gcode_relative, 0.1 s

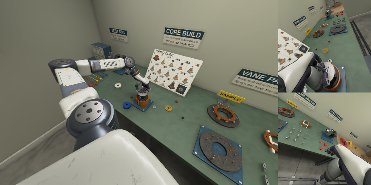R 343 -523 1175, 0 0 -100, 100 0 0, 96, tips 15 -12 123, 21 106 124, 4 106 125, -13 107 122, -28 104 102. L 375 453 972, -17 -19 -97, -77 64 0, 7, tips 17 -31 107, 18 -60 108, 6 -45 63, -10 -43 56, -22 -42 51. Base. Head 57 43. Camera 95 69 1424, 40 61 -69, 84 -54 0

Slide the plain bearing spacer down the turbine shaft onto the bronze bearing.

T2 G91 G1 X0.0 Y0.0 Z0.0 A0.0 B0.0 C0.0 S6.1
T2 M100 (thumb) 0.0 2.0 1.0
T2 M100 (index) -0.5 -3.0 1.0
